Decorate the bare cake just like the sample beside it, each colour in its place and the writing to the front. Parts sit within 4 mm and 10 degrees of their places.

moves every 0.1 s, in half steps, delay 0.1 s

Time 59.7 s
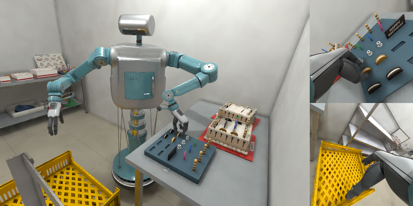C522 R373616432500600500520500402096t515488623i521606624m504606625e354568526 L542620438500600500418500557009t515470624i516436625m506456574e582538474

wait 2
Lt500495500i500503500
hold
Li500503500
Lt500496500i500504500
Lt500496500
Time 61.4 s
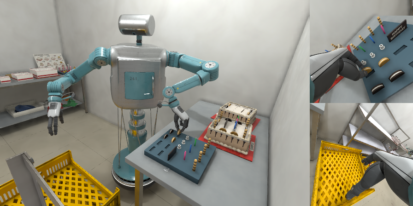C522 R373616432500600500520500402096t515488623i521606624m504606625e354568526 L543611438500600500416500555000t516462624i516443625m506456570e584534475

L531412520500484500500e528448526
L547412528500480500500m500500497e540450542
L564422537502478500500e550460559
L576434545502476500500e555468572
L583446549500474500500m500500497e556476584
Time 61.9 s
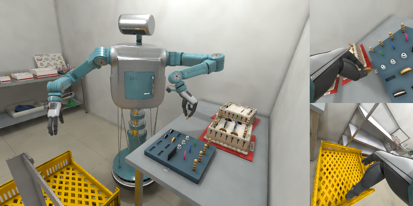C522 R373616432500600500520500402096t515488623i521606624m504606625e354568526 L556590447500600500408500539000t515462624i516443625m507456566e595522488

L587458552500474500500e551488593
L592468553502472500500e544496595
L595478557502470500500e539506602
L597484556502468498500e530510600
L597488556500468498500
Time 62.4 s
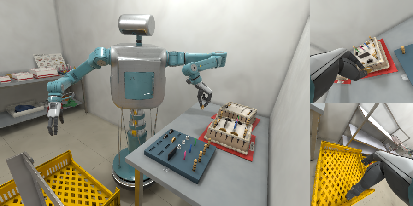C522 R373616432500600500520500402096t515488623i521606624m504606625e354568526 L583581463500600500401500510000t515462624i516443625m507456564e607522515

L595494557500468498500
L597496556500468500500
L597500556502466500500
L597502556502466498500
L595504557502468498500
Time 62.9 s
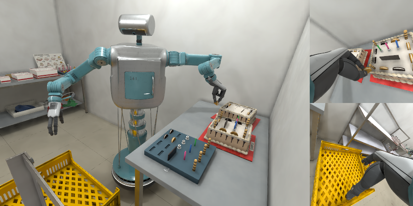C522 R373616432500600500520500402096t515488623i521606624m504606625e354568526 L607581476499600500401499483000t515462624i516443625m507456564e608528540

L595506557500468498500
L597508556500468498500
L597510556500468500500e487516542
L595512557500470500500e489518533
L595512557500470498500e490514529
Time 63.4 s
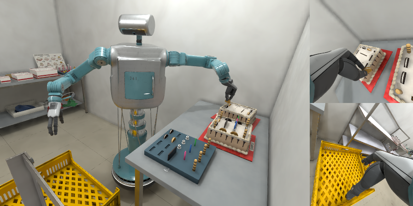C522 R373616432500600500520500402096t515488623i521606624m504606625e354568526 L632583492499600500411499455000t515462624i516443625m507456564e605533553

L595512557502472498500
L595514557500472498500
L595516557500474498500
L596518554500476498500
L594522553502478498500
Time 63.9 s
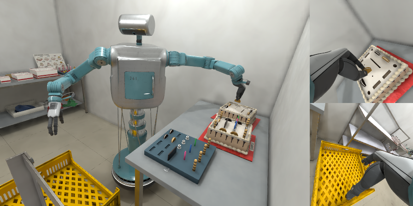C522 R373616432500600500520500402096t515488623i521606624m504606625e354568526 L660588509499600500426499433000t515462624i516443625m507456564e605533555

L591528551502480498500
L587532548500484498500
L575536543500488498500
L560540532
L542540521500498498500
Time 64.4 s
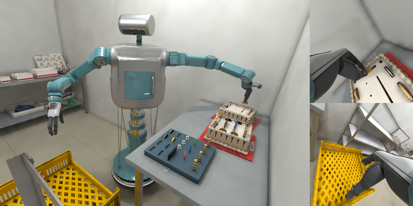C522 R373616432500600500520500402096t515488623i521606624m504606625e354568526 L680597521499600500434500425000t515462624i516443625m507456564e607531547

L525538511
L511530504
L504516499
L500506500
L500502498
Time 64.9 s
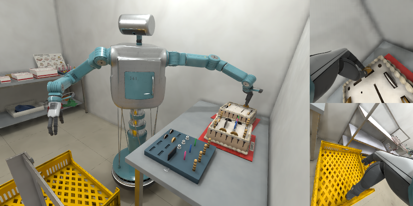C522 R373616432500600500520500402096t515488623i521606624m504606625e354568526 L682602522500600500434500424000t515462624i516443625m507456564e608531543

hold
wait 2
L500502498502500500500
L499506496503500497500
L499508496505500495500
L498510498
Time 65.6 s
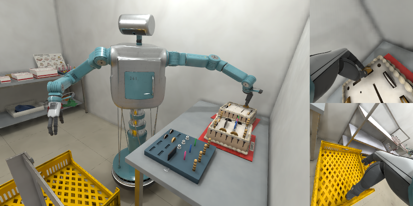C522 R373616432500600500520500402096t515488623i521606624m504606625e354568526 L682603521502600502434503425000t515462624i516443625m507456564e608531541

L498512500
L500512500
L500512500
L500508498
hold
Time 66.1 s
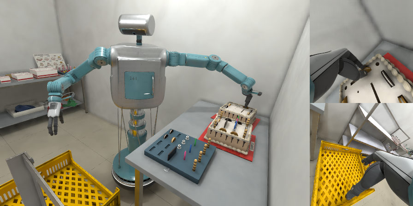C522 R373616432500600500520500402096t515488623i521606624m504606625e354568526 L682606521502600503434504425000t515462624i516443625m507456564e608531540

L500500500t502490497i502511496m500499499
hold
Lt502491497i502510496
Lt501496499i501504499
Lt499500500i500499500m500501501
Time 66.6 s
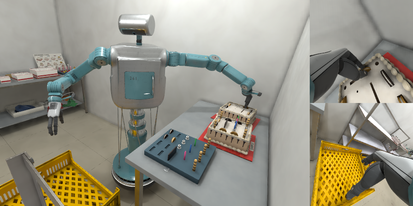C522 R373616432500600500520500402096t515488623i521606624m504606625e354568526 L682606521502600503434504425000t516462624i516442625m507455563e608531540

Lt499501500i499498500
L500500498t500501500i499498500
L498496498t500502500i499498500
L498492498t500504500i499496500
L498478498t500506500i500496500m500501504
L497464497500502500500m500500504
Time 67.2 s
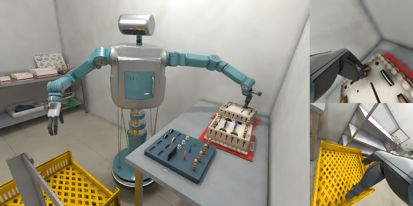C522 R373616432500600500520500402096t515488623i521606624m504606625e354568526 L681605521502600503434504425003t515466624i515438625m507456564e608531541

L483450489500506500500m500500504
L467442479500510502500m500502504
L445442465500514502500t500501500m500502504
L426450453500516500500m500501504
L414462445500520500500
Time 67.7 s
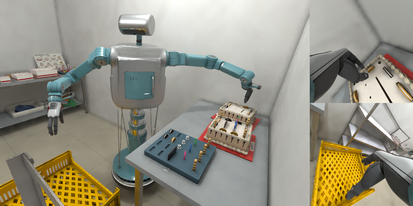C522 R373616432500600500520500402096t515488623i521606624m504606625e354568526 L670590513503600502427504431008t515470624i516436625m507458571e606531552

L409472440500522502500
L406480439500524502500m500499502
L404486439498524502500
L404490439499526504500
L404492439501528504500m499499501
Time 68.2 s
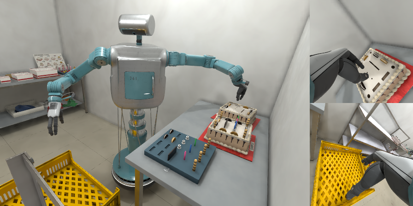C522 R373616432500600500520500402096t515488623i521606624m504606625e354568526 L648584499503600501415503447008t515470624i516436625m507457573e605531555

L404496437500528502500
L404498439500530502500
L404498439501530504500
L404498439501530504500
L406500439500532502500
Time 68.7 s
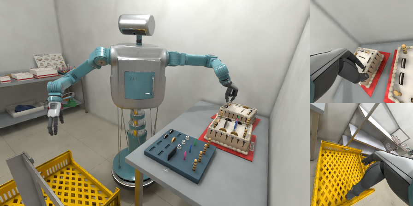C522 R373616432500600500520500402096t515488623i521606624m504606625e354568526 L623583483502600501404503471009t515470624i516436625m506456574e607529546

L407502441500532502500
L407502441498530502500
L407504441498530502500e505490423
L406504439500532502500e499486414
L406504439500532502500e495484411
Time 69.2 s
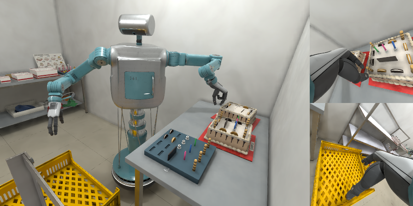C522 R373616432500600500520500402096t515488623i521606624m504606625e354568526 L598584467502600500400502500009t515470624i516436625m506456574e609527526

L407508441500530502500
L407510441500530502500
L407512441500528502500
L407514441498528502500
L409518440498526502500e457496407
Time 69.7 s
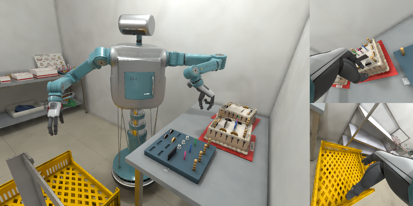C522 R373616432500600500520500402096t515488623i521606624m504606625e354568526 L571587450501600501404501530009t515470624i516436625m506456574e602525501

L409522440498526502500
L409526442500524500500
L410532444500522502500
L414542445498520502500
L418550446498520500500e437526438
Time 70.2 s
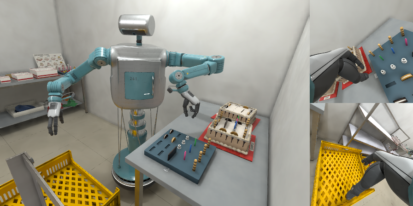C522 R373616432500600500520500402096t515488623i521606624m504606625e354568526 L549593436500600501412500548009t515470624i516436625m506456574e587529478

L428562455498518500500e439530448
L440570462498512502500e444538459
L461574474500508502500
L478570484
L490560494
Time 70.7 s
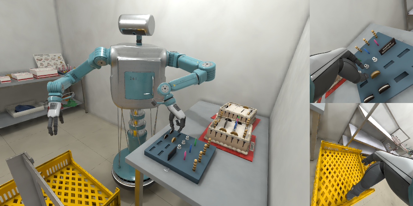C522 R373616432500600500520500402096t515488623i521606624m504606625e354568526 L533611426500600501418500558009t515470624i516436625m506456574e574539468

L498548498
L500530502
L500514500
L500504500
hold
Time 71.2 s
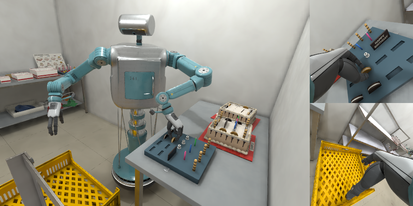C522 R373616432500600500520500402096t515488623i521606624m504606625e354568526 L533620425500600500418500558009t515470624i516436625m506456574e573543468

hold
Lt500496500i500503500
L502500500t500495500i500504500
Lt500495500i500504500
Lt500495500i500505500
Lt500496500i500505500
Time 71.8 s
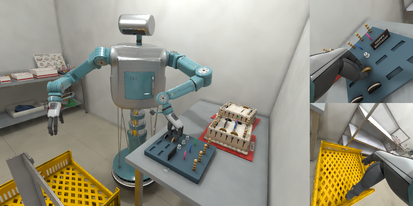C522 R373616432500600500520500402096t515488623i521606624m504606625e354568526 L533620425500600500418500558001t515464624i516441625m506456574e573543469

Lt500496500i500505500
Lt500499500i500501500
Lt501495498i501505498m500500499
Lt501490496i502509496m500500497
Lt501488496i502511496
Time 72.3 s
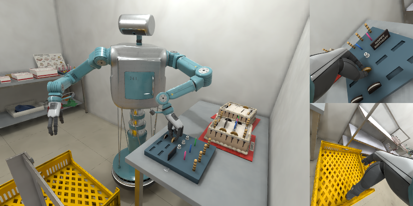C522 R373616432500600500520500402096t515488623i521606624m504606625e354568526 L533620425500600500418500558000t515463624i516443625m506456573e573543469

L500496500m500500497
L500482500500498500500m500500497e502484498
L502464502m500500497
L508446507500494500500m500500497
L520432514500490500500
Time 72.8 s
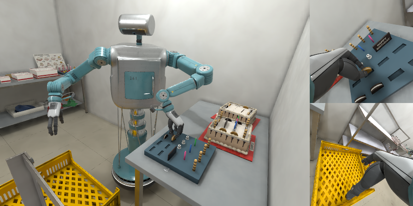C522 R373616432500600500520500402096t515488623i521606624m504606625e354568526 L533613426500600500417500556000t515462624i516443625m506456569e574539469

L537426529500486500500m500500497
L554426541500482500500e551456534
L567434551500480500500e557458545
L576444557502478500500m500500497e562464556
L581456562502476500500
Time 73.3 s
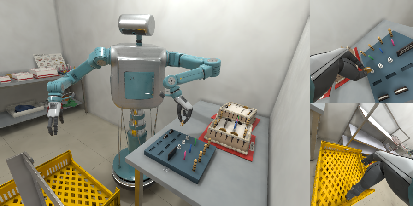C522 R373616432500600500520500402096t515488623i521606624m504606625e354568526 L550593438499600500408500540000t515462624i516443625m506456565e588529479

L584462563502476498500
L584468565502474498500m500499498
L584474565500472500500
L586480565500472500500
L587482567502472500500e540492598
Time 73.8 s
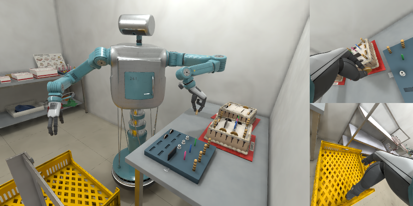C522 R373616432500600500520500402096t515488623i521606624m504606625e354568526 L573586456500600499401500517000t515462624i516443625m506455563e603526502

L587484567502470500500e532492599
L587486567502470500500
L589488566502470500500
L589490566500468498500
L589492566500468498500
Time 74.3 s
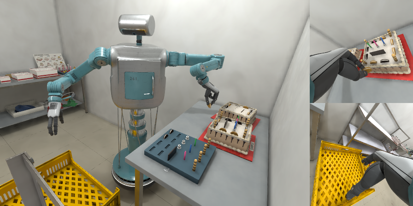C522 R373616432500600500520500402096t515488623i521606624m504606625e354568526 L594583472499600500400499491000t515462624i516443625m506455563e609527530

L587494567502470498500
L587496567502470500500
L589496566500470500500
L589496566500470498500
L587498569500470498500
